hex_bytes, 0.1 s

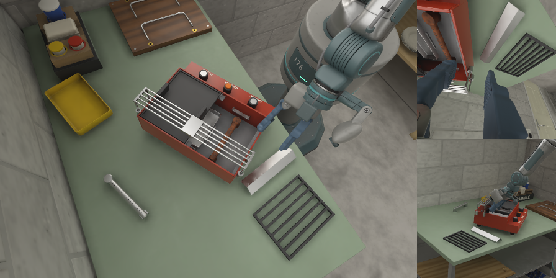R 234 546 224, -30 85 -44, 74 -8 -67, 58. Base. Camera 714, 7 92 39, 100 -7 0

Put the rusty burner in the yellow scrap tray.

8137687F184586F7985A8800800800
